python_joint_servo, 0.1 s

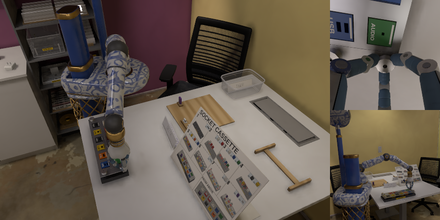R joints 68 64 -15 62 15 55 -89, 206 -586 65, -1 -1 -100, 100 10 -1, 19, tips 0 -18 146, 15 9 146, -15 7 146. Torso joints 525. Base. Camera 489 -1253 962, -10 76 -64, 99 11 -2
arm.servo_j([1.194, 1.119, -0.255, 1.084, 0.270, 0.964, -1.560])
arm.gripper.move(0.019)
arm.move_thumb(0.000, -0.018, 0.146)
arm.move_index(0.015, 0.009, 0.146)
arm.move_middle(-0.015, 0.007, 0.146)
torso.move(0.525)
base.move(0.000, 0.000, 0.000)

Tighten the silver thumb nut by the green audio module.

arm.servo_j([1.145, 1.127, -0.351, 1.094, 0.377, 0.978, -1.102])
arm.gripper.move(0.004)
arm.move_thumb(0.000, 0.008, 0.131)
arm.move_index(-0.014, -0.008, 0.123)
arm.move_middle(0.015, -0.008, 0.123)
